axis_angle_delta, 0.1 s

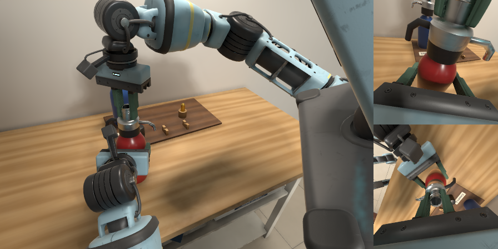R 580 -61 224, 0 1 -100, 100 8 0, 25. L 580 -61 111, 41 -84 -36, -90 -44 0, 78. Base. Camera 297 292 504, 28 -77 -58, -92 -38 6

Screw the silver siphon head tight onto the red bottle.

right position: -0.1 -0.1 -0.1; rotation: -0.02 0.02 -1.00 28.7; gripper: 1.7
left position: 0.0 0.1 0.1; rotation: -0.82 0.55 0.17 0.3; gripper: 6.9
base: 0.0 0.0 0.0
